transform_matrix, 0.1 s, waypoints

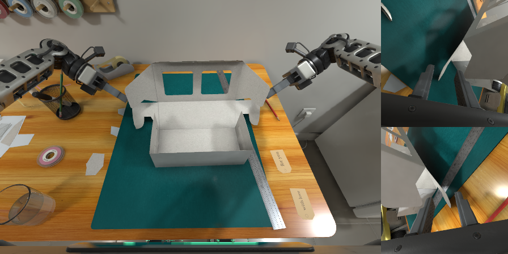R 515 -259 837, -23 75 -62, 69 -33 -65, 36. L 498 216 836, -19 -77 -61, -67 -35 66, 36. Base. Head 0 54. Camera 113 0 1214, 58 0 -81, 0 -100 0
right matrix: 0.690 0.686 -0.232 0.515 0.575 -0.325 0.750 -0.259 0.439 -0.651 -0.619 0.837; gripper: 0.036
left matrix: 0.720 -0.666 -0.193 0.498 -0.534 -0.354 -0.768 0.216 0.443 0.656 -0.611 0.836; gripper: 0.036
base: 0.000 0.000 0.000
head: -0.002 0.951

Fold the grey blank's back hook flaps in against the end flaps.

right matrix: 0.689 0.687 -0.230 0.515 0.577 -0.329 0.748 -0.258 0.438 -0.648 -0.623 0.838
left matrix: 0.722 -0.666 -0.190 0.498 -0.532 -0.356 -0.768 0.215 0.444 0.656 -0.611 0.837
head: 0.003 0.948
